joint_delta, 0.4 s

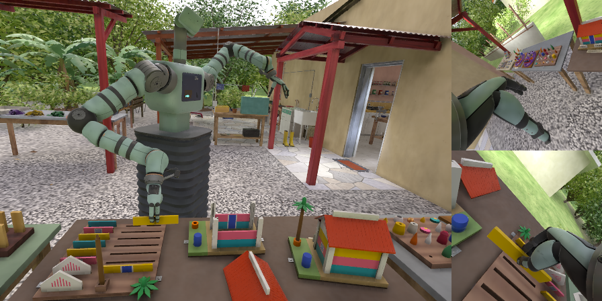R joints -28 54 -14 116 24 -82 120, 218 -473 826, 0 0 -100, 50 -87 0, 2, tips 13 32 104, 18 46 106, 3 47 105. L joints -12 135 11 114 117 -42 49, 434 353 1231, 0 0 -100, -100 0 0, 81, tips 13 10 103, 18 -89 104, 3 -90 105. Torso joints 367. Base. Camera 679 -1042 1280, -35 90 -27, 92 38 6

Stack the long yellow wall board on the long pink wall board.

R643448508522622302496498t501511496i498492497m500497499 L499500500500500501500500 B500500500
